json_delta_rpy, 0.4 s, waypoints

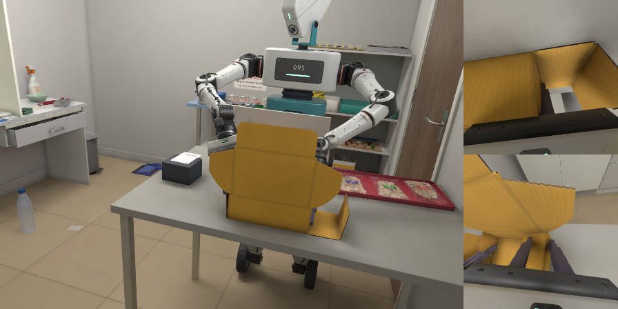R 721 -107 90, 54 34 -77, 2 -92 -39, 45. L 699 133 20, 73 1 -68, -1 100 0, 2. Base. Camera 1628 119 531, -91 -24 -33, -28 96 6

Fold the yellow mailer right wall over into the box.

{"right": {"position": {"x": 3.5, "y": 3.2, "z": -21.0}, "rotation": {"roll": -14.3, "pitch": -6.3, "yaw": -1.2}, "grip": 0.21}, "left": {"position": {"x": -1.5, "y": -1.0, "z": -12.7}, "rotation": {"roll": -0.1, "pitch": 0.6, "yaw": -0.1}, "grip": 0.00}}
